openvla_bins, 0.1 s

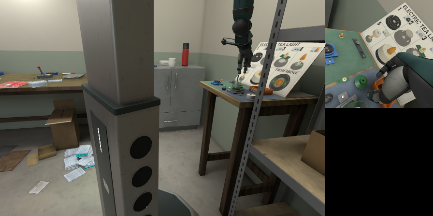R 431 -198 883, -2 94 35, 79 -20 58, 24, tips 15 19 124, 15 73 125, 7 43 74. Base. Camera 1034, 2 -93 -36

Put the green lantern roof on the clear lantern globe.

133 136 137 129 127 128 55 128 128 128 128 126 128 128 128 128 128 128 128
